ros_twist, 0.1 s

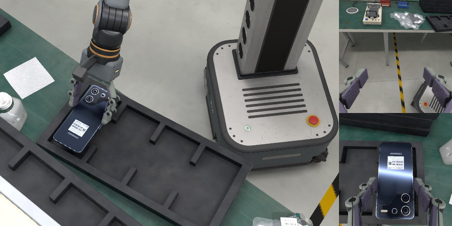R 326 -594 816, 42 -32 -85, -61 -80 -1, 75. L 470 297 974, 48 -64 -60, -75 -66 9, 106. Camera 912 -503 1859, -47 7 -88, 13 99 1

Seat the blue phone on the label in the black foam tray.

right_twist: {linear: {x: 0.000, y: 0.000, z: 0.000}, angular: {x: 0.00, y: 0.00, z: 0.00}}
right_gripper: {position: 0.068}
left_twist: {linear: {x: 0.000, y: 0.000, z: 0.000}, angular: {x: 0.00, y: 0.00, z: 0.00}}
left_gripper: {position: 0.106}
